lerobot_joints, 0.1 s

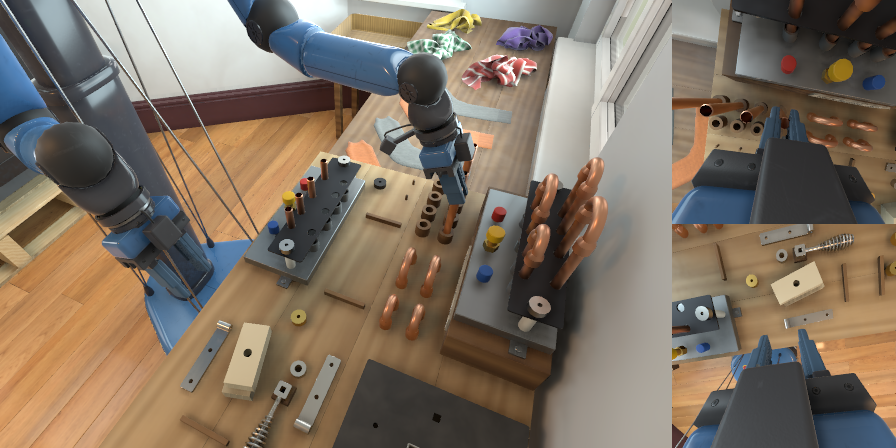R joints 16 -17 131 6 -93 -15, 387 -281 148, 38 0 -93, 0 -100 0, 40. L joints -15 35 60 -7 -71 17, 714 66 132, 43 0 -91, 1 -100 0, 14. Torso joints 793. Base. Camera 736 -473 628, -30 59 -75, 91 42 -3
{"right_j1.pos": 16.4, "right_j2.pos": -17.4, "right_j3.pos": 131.4, "right_j4.pos": 6.2, "right_j5.pos": -92.6, "right_j6.pos": -15.0, "right_grip.pos": 43, "left_j1.pos": -15.5, "left_j2.pos": 35.3, "left_j3.pos": 60.0, "left_j4.pos": -6.9, "left_j5.pos": -71.0, "left_j6.pos": 16.7, "left_grip.pos": 15, "t1.pos": 792.7, "forward.pos": 0.0, "left.pos": 0.0, "turn_left.pos": 0.0}

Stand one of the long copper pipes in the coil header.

{"right_j1.pos": 16.4, "right_j2.pos": -17.4, "right_j3.pos": 131.4, "right_j4.pos": 6.2, "right_j5.pos": -92.6, "right_j6.pos": -15.0, "right_grip.pos": 43, "left_j1.pos": -15.6, "left_j2.pos": 35.4, "left_j3.pos": 62.7, "left_j4.pos": -6.8, "left_j5.pos": -73.8, "left_j6.pos": 16.5, "left_grip.pos": 0, "t1.pos": 792.7, "forward.pos": 0.0, "left.pos": -0.2, "turn_left.pos": 0.0}
